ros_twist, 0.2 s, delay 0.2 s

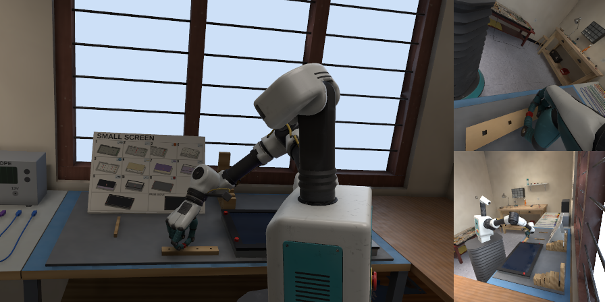R 437 -308 845, 0 0 -100, 25 97 0, 2, tips 18 34 106, 18 59 108, 7 43 66, -10 41 58, -21 40 53. Base. Camera -15 669 1433, 32 -91 -25, -93 -35 8

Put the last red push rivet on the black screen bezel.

twist: {linear: {x: -0.011, y: -0.019, z: 0.120}, angular: {x: 0.09, y: -0.06, z: 0.00}}
gripper: {position: 0.000}
thumb: {thumb_x: -0.002, thumb_y: 0.009, thumb_z: 0.002}
index: {index_x: -0.001, index_y: -0.007, index_z: -0.001}
middle: {middle_x: 0.000, middle_y: 0.005, middle_z: -0.007}
ring: {ring_x: -0.004, ring_y: 0.005, ring_z: -0.007}
little: {little_x: 0.000, little_y: 0.000, little_z: 0.000}
cmd_vel: {linear: {x: 0.000, y: 0.000}, angular: {z: 0.00}}
